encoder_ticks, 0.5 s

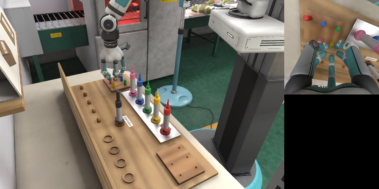R joints 1 52 95 0 33 -78, 619 -10 93, 0 0 -100, 22 97 0, 29, tips 0 -23 146, 21 -7 146, 13 18 146, -13 18 147, -22 -7 147. Torso joints 789. Base. Camera 554 879 588, -7 -82 -56, -100 8 1
2060,2641,3124,2045,2425,1161,29,0,-23,146,21,-7,146,13,18,146,-13,18,147,-22,-7,147,789,0,0,2048

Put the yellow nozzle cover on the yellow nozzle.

2059,2700,3096,2045,2394,1162,29,0,-23,146,21,-7,147,13,18,146,-14,18,146,-22,-7,146,789,0,0,2048
